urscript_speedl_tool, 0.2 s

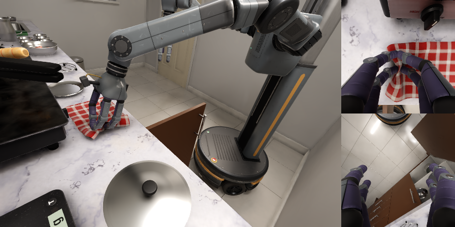R -2 246 953, 0 100 0, -5 0 -100, 151, tips 22 -87 176, 22 87 176, -22 87 176, -22 -87 176. L -195 361 428, -28 93 -24, -66 0 75, 0, tips 22 4 176, 22 -8 177, -22 -7 176, -22 14 175. Camera 1210, 7 56 82, 99 -12 0

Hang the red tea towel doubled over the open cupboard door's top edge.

speedl(in_tool([0.000, 0.000, 0.000, 0.00, 0.00, 0.00]), a=5) # right
rq_move(0) # right
set_thumb([0.000, 0.000, 0.000]) # right
set_index([0.000, 0.000, 0.000]) # right
set_middle([0.000, 0.000, 0.000]) # right
set_ring([0.000, 0.000, 0.000]) # right
speedl(in_tool([0.017, 0.002, -0.056, 0.00, 0.00, 0.00]), a=5) # left
rq_move(255) # left
set_thumb([0.000, 0.000, 0.000]) # left
set_index([0.000, 0.000, 0.000]) # left
set_middle([0.000, 0.000, 0.000]) # left
set_ring([0.000, 0.000, 0.000]) # left
